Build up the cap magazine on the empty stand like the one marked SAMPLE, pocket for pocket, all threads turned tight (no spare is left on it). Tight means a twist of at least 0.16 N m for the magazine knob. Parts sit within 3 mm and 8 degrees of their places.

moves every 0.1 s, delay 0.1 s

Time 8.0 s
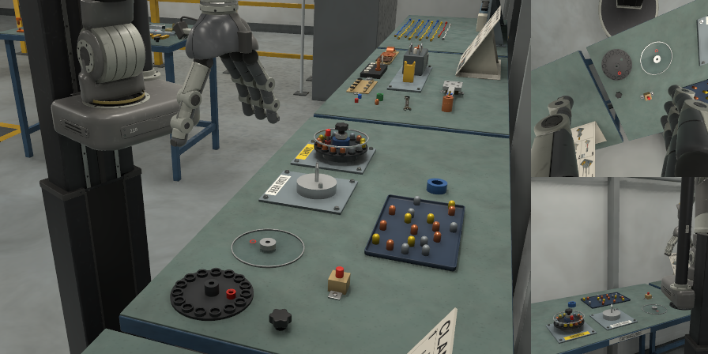C524 R484576483500600500570500572152t500408676i530590678m500590678r470590678e428469557

hold
Ri500503499r500503499
Ri500513494r500513494
Ri500520490r500520490
Ri500527483r500527483
Ri500521485r500521485
Ri500513490r500513490
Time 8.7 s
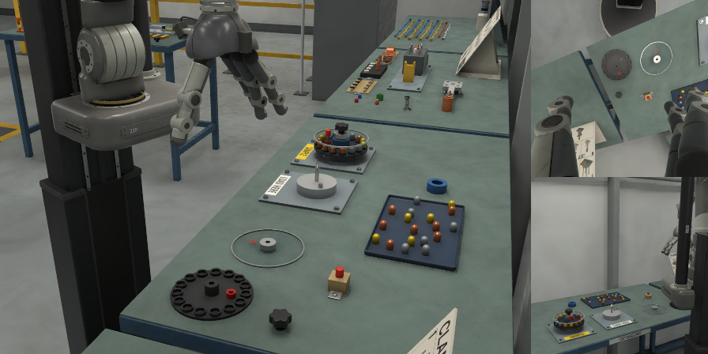C524 R484576483500600500570500572152t500407676i530615665m500590678r470615665e428469557

Ri500507494r500507494
hold
Rt500501500m500499500
Rt500509500m500491500
Rt500512500m500488500
R500500500500499500500t500511499m500489499
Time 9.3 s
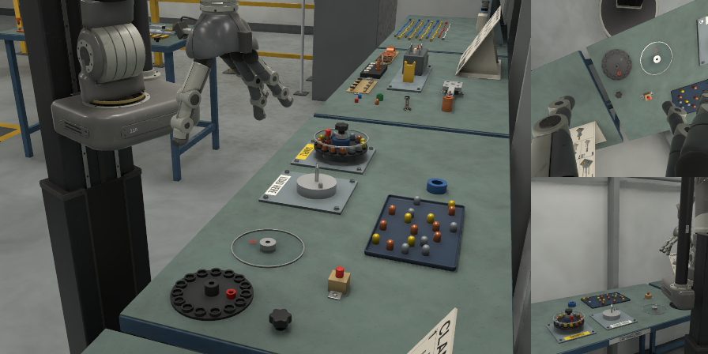C524 R484576483500600500570500572148t500413677i530625657m500584679r470625657e428469557

Rt500509499m500490499
Rt500507500m500489500
Rt500507500m500488500
Rt500507500m500488500
Rt500507500m500488500
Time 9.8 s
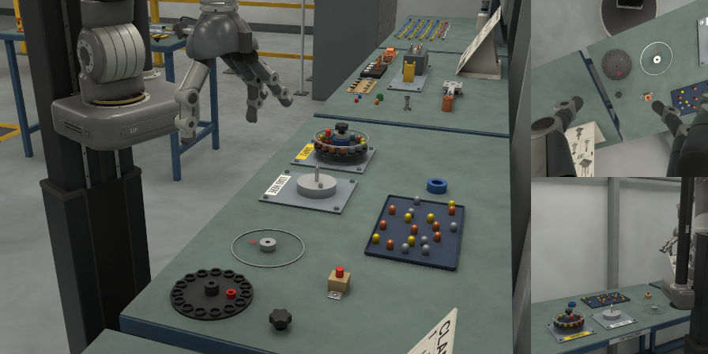C524 R484576483500600500569500572116t500426676i530625657m500565678r470625657e428469557

Rt500508500m500488500 B500500501
Rt500508499m500488500 B500500508
Rt500509499m500488500 B500500521
Rt500509500m500488500 B500500535
R501500501t500510500m500488500 B500500547
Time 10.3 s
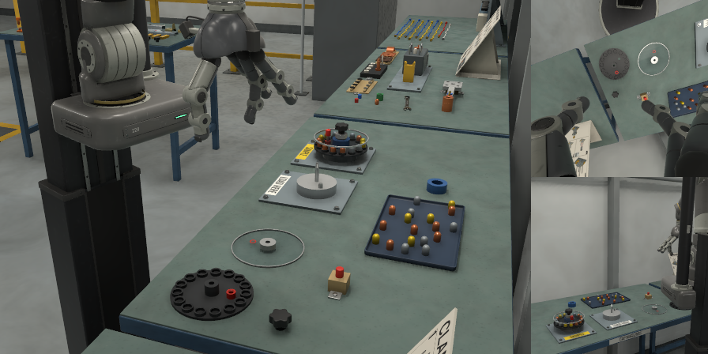C524 R488576487500600500566500575086t500437676i530625657m500547678r470625657e429469557

R501500501t500510500m500488500 B500500558
Rt500510500m500490500 B500500565
Rt500511500m500495500 B500500569
R500500501t500512500m500497500 B500500571
Rt500512500 B500500569
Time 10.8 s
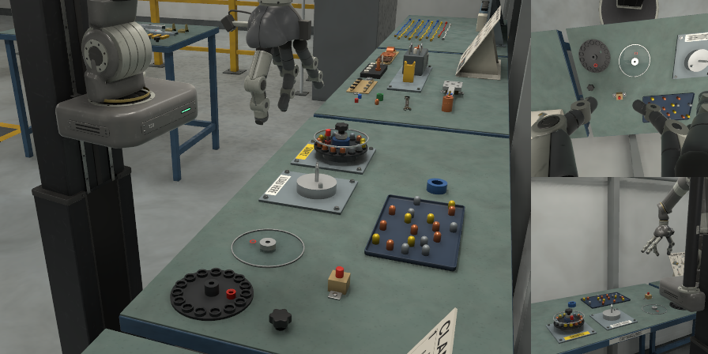C524 R508576509500600500546500589058t500452676i530625657m500533678r470625657e433469563

Rt500512500 B500500564
Rt500502500i500499501m500495499r500499501 B500500555
Rt500507498i500495505m500485496r500495505 B500500544
Rt500502500i500500501m500498500r500500501 B500500532
R500499498t500509498i500497502m500493498r500497502 B500500518
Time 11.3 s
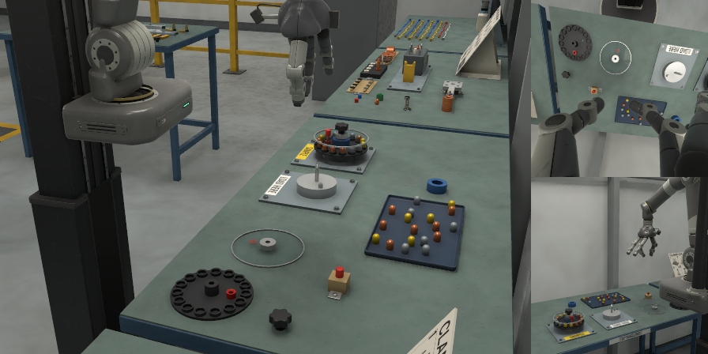C524 R520576532500600500526500597037t500463675i530623659m500523676r470623659e437469569

Rt500502501i500502498m500508502r500502498 B501500509
R499500498i500504497r500504497 B504500516
R500501500i500503497r500503497 B509500533
Ri500503497r500503497 B513501548
B515501557
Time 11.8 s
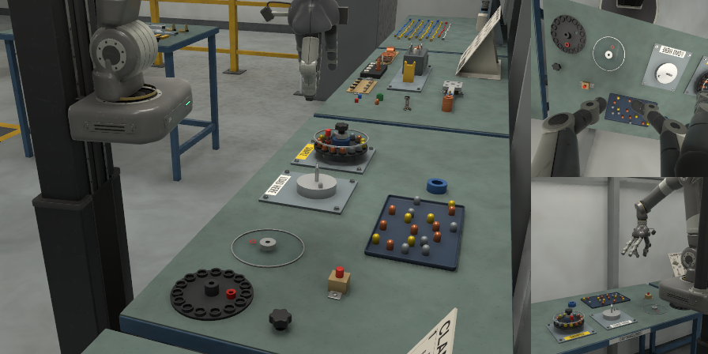C524 R526576542500600500517500599041t500466676i530623659m500530678r470623659e439469571

R500500501m500501500 B515501558
B514501551
B511500539
B506500522
hold
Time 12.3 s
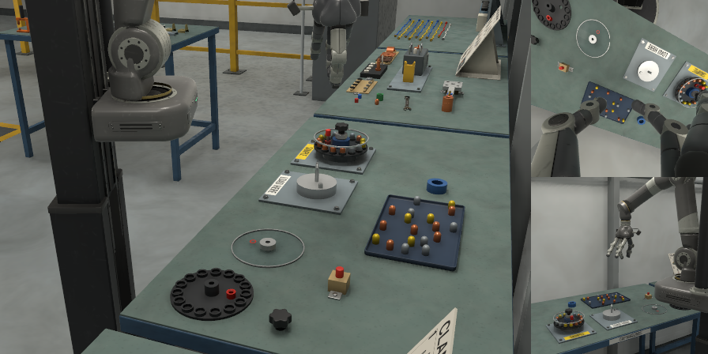C524 R539576564500600500498500600042t500466676i530624657m500531678r470624657e448469576

R499499498
hold
hold
hold
hold
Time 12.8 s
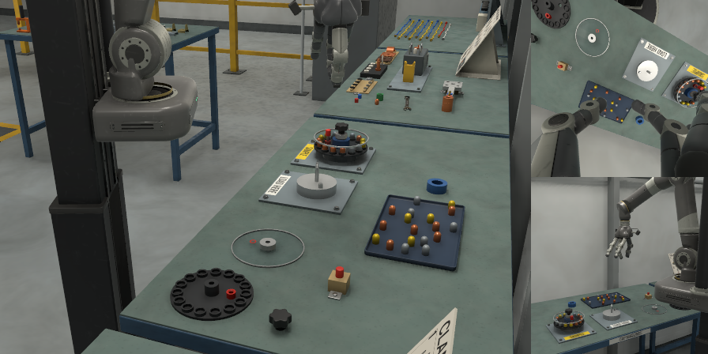C524 R539576564500600500498500600042t500466676i530624657m500531678r470624657e448469577

R495505493500502500500
R489512486500505500500
R482519477501508500500
R477524470501510500500
R474527466500512500500
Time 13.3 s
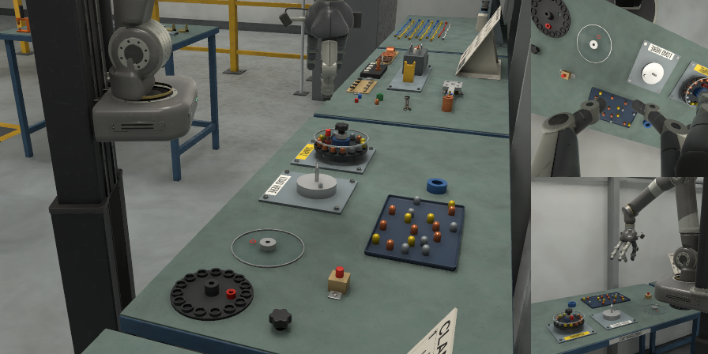C524 R533582556500600501507499600042t500466676i530624657m500531678r470624657e447469576

R473528465500512500500
R473529466501512500500
R474529466500512500500
R474528466500512499500
R473527466500512499500
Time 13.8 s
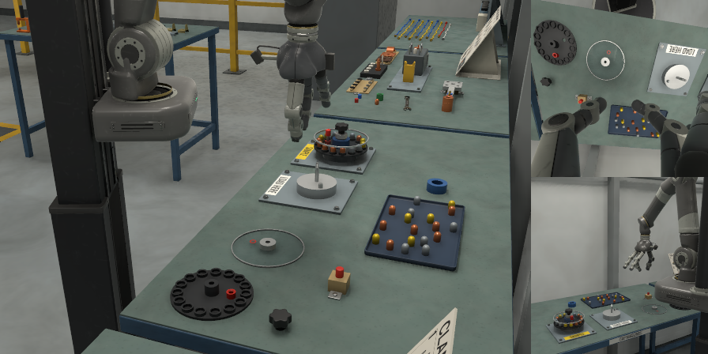C524 R518598537500600502530498595042t500466676i530624657m500531678r470624657e448469573

R473528466500512500500
R474528466500512500500
R474529466500512500500
R474528466500512499500
R473528466500512499500
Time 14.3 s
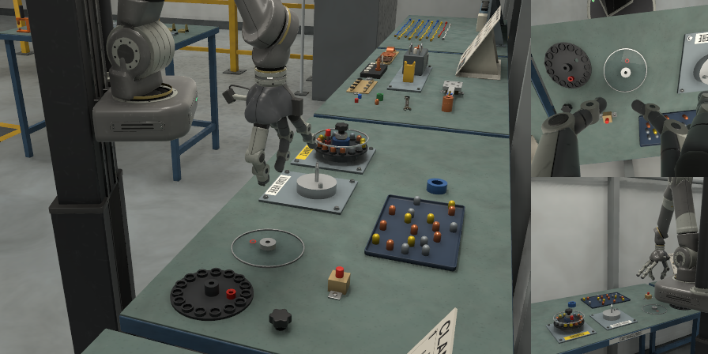C524 R503614518501600503552496585042t500466676i530624657m500531678r470624657e456472566

R473528465500512500500
R473528465500511500500
R473528466500511499500
R473528466499512499500
R474528466499512500500
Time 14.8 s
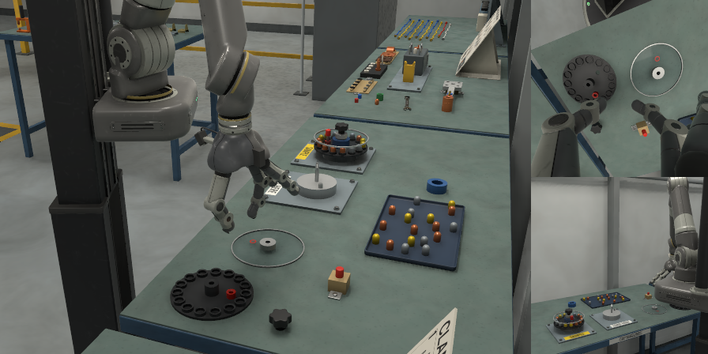C524 R488631499503600504570495571042t500466676i530624657m500531678r470624657e466478550

R477528470500511500500
R480528474500509499500
R486526483499506499500
R493524491499503500500
R498517497
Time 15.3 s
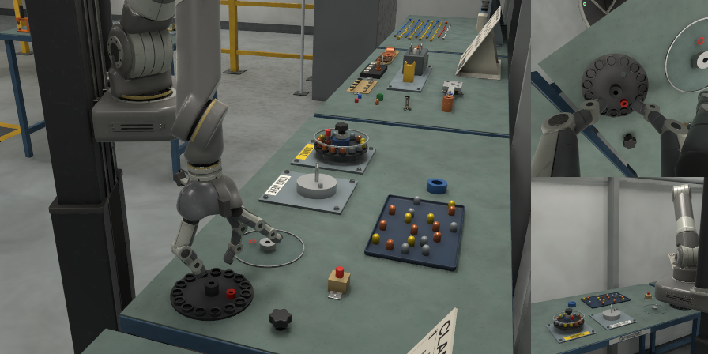C524 R477646485504600504581494558042t500466676i530624657m500531678r470624657e469489530

R500510500
R500504500
R500501501
hold
hold
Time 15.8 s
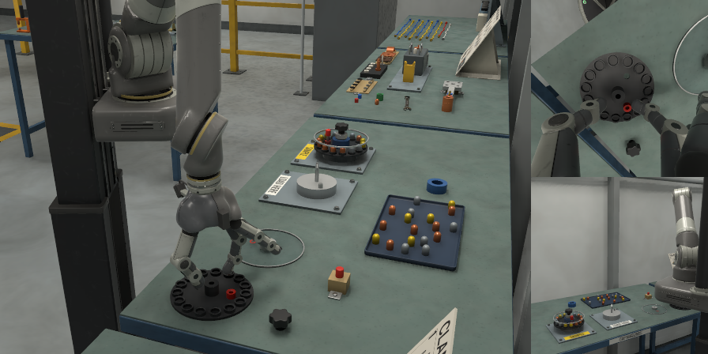C524 R476650485504600503581495558042t500466676i530624657m500531678r470624657e469492526

hold
R498505501
R497510502
R498514501
R499514500
R500511500
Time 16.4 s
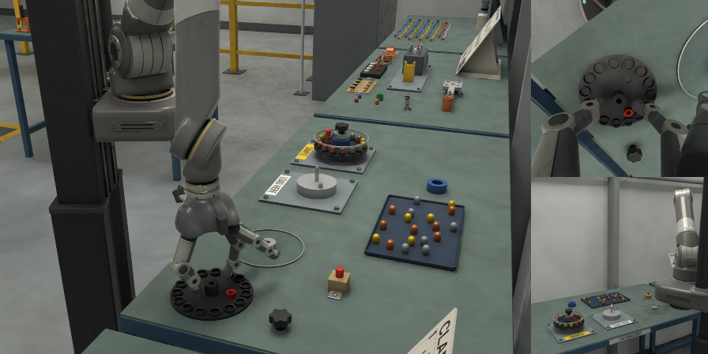C524 R476654485504600503581495558042t500466676i530624657m500531678r470624657e469495522

R500506500e502504496
R500502500e502502499
Re500501499
hold
hold
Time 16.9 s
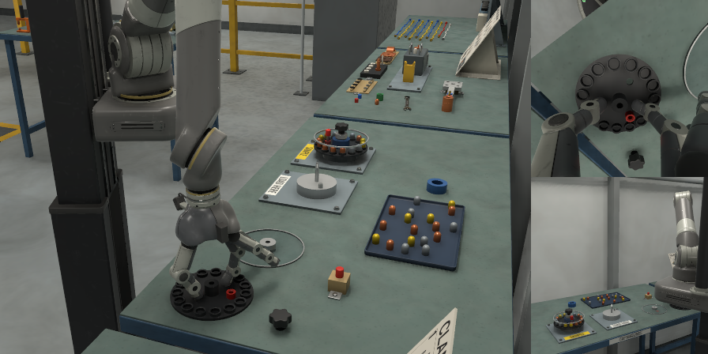C524 R475657485504600503581495558042t500466676i530624657m500531678r470624657e470497520

Rt500509500m500492500
Rt500512500m500488500
Rt500512500m500488500
R500501501t500504499i500500501m500495499r500499501
Rt500508496i500495504m500486494r500495504
Rt500515493i500493506m500475488r500493506
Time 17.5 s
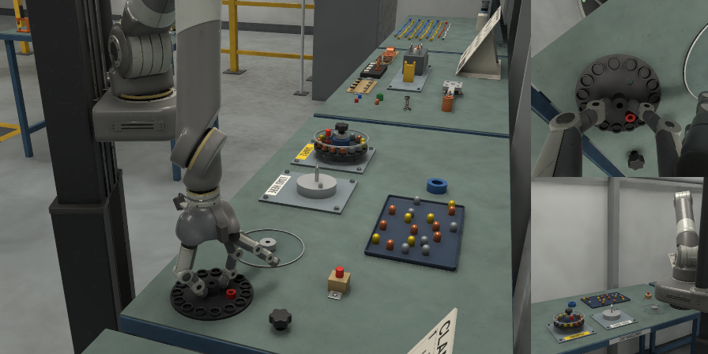C524 R476657485504600503581495558024t500476676i530625657m500522679r470624657e470497520

Rt500519492i500490508m500471486r500492506
R500500500t500519493i500494505m500471487r500492506
R500494500500501499500t500517494i500495503m500474489r500492506
R500484501t500511497i500497502m500483494r500492505
R502476505500504500500i500497502m500481493r500492505
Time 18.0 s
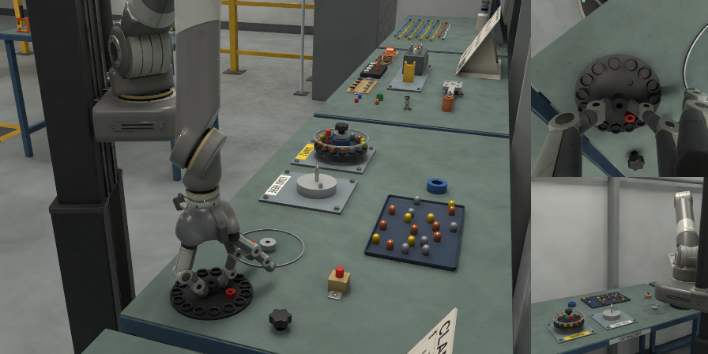C524 R476657485504600503582495558020t500477675i530610669m500521677r470613666e469496521

R507471512500509500500t500508498i500494504m500488496r500492505
R510476518500514500500t500510497i500496502m500484495r500492505
R511487522500517501500t500513495i500498501m500481493r500492504
R512494523501518501500t500515494i500499500m500478491r500493503e513494523
R512496523501518500500t500517493i500497502m500475489r500495502e511495521
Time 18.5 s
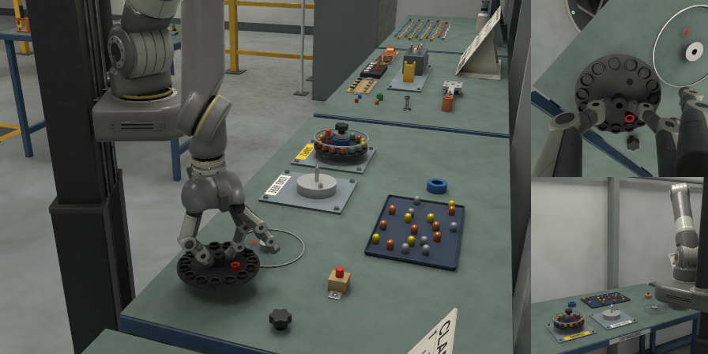C524 R479645493505600502592495540021t500477675i530604672m500521678r470601674e471487535

R512495523500518500500t500518493i500496502m500472488r500497502
R511495523500518500500t500519492m500471486r500498501
R512496523500518500500
R512496522500518500500i500498501
R514496521501517500500
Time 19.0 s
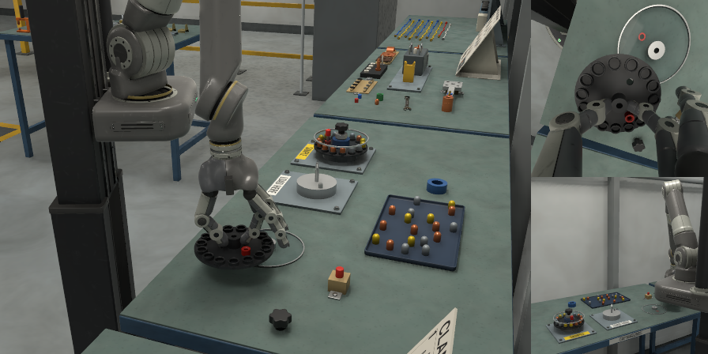C524 R486643505505600500600495505020t500477675i530600674m500520677r470595676e475484547

R517495517501517500500
R519495516500518500500
R520496517500518500500
R519496518500518500500
R519495518500518500500
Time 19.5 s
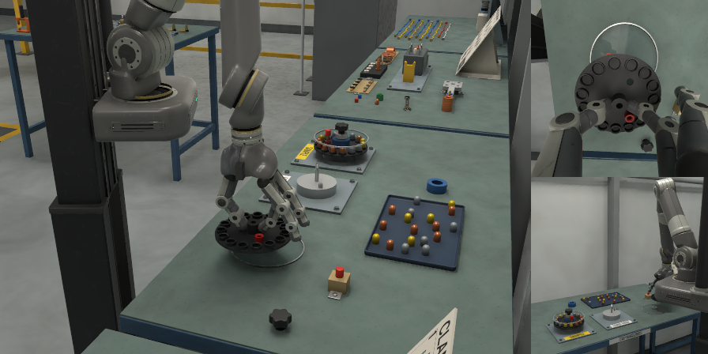C524 R496640515505600498595495470020t500477675i530599675m500520677r470595676e481483559

R518495520500518500500
R517495522500518500500
R516496523500517500500e507502532
R515496524500517500500
R515496524500518500500
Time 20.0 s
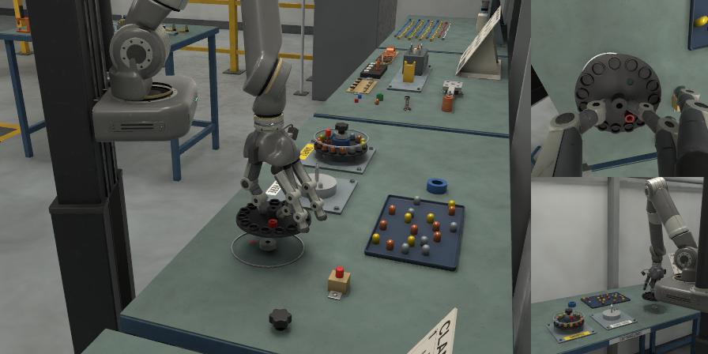C524 R506638527504600497579495439020t500477675i530599675m500520677r470595676e485483576

R513495525500518500500
R512495526500518500500
R511496526500518500500
R510496526500518500500
R508495527501518500500
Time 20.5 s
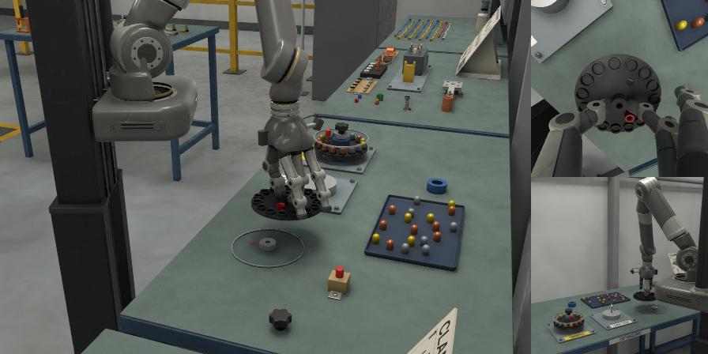C524 R513636541502600495553495415020t500477675i530599675m500520677r470595676e485485594

R506495527501518500500
R505496526500518500500
R505496526500518500500
R503496526500518500500e489508532
R502496525500518500500
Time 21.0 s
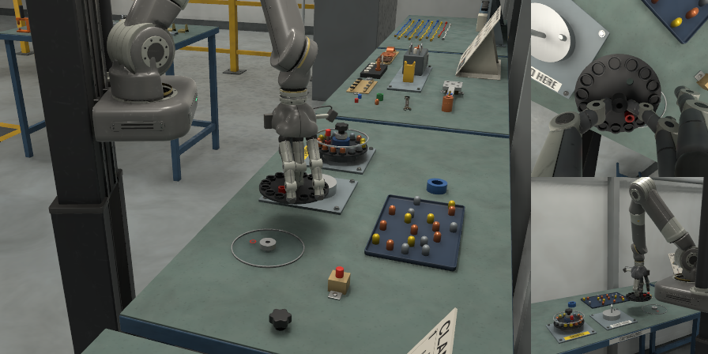C524 R517633556501600495519495402020t500477675i530599675m500520677r470595676e481488611

R503495524500517500500
R506495523500517500500
R509496523500518500500
R511496523501518500500
R512496523501518500500
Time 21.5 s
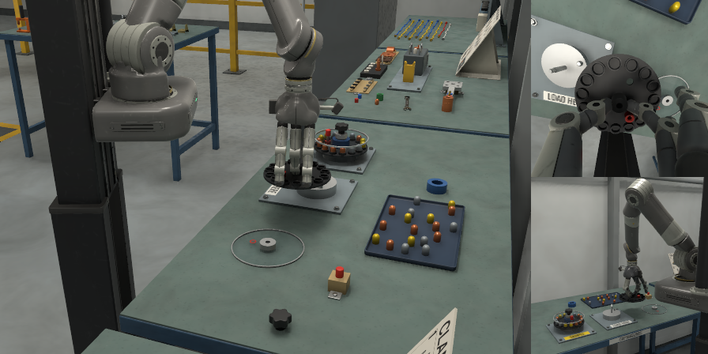C524 R520631569499600494484494401020t500477675i530599675m500520677r470595676e475493627

R512496522500518500500
R512495522500518500500
R512495523500518500500
R512496523500517500500
R512496522501517500500
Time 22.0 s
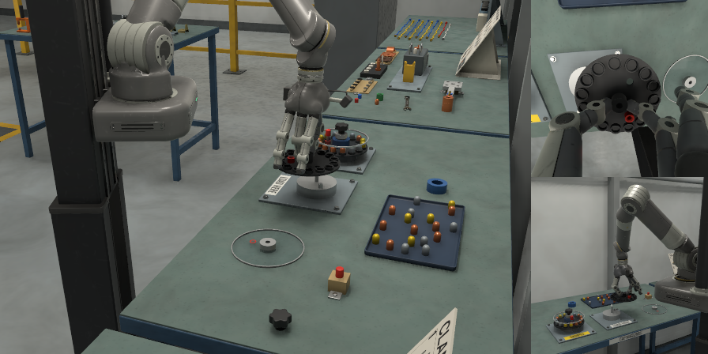C524 R527628582497600495450494414020t500477675i530599675m500520677r470595676e471501640

R512495522501518500500
R511496522500518500500
R511498521500516500500
R509504517500513500500
R506514511500509500500
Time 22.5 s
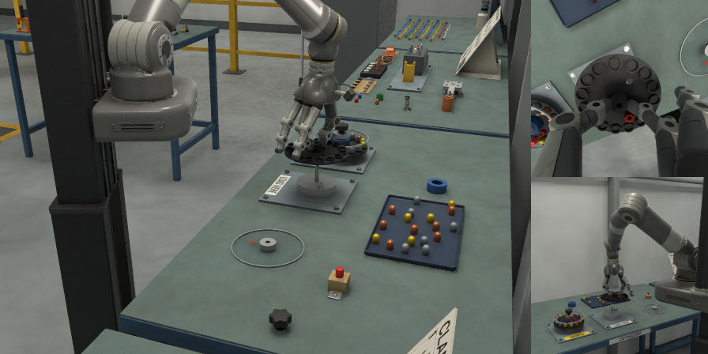C524 R534627595496600496424494435020t500477675i530599675m500520677r470595676e468509649

R504517506501505499500
R501513502
R500507500500501500500
hold
R500500500
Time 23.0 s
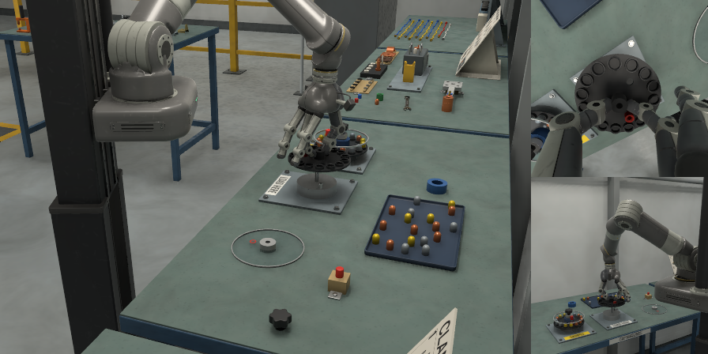C524 R535634598495600497418494443020t500477675i530599675m500520677r470595676e470516653

hold
hold
hold
R498501501500499500500
R496503502500498500500
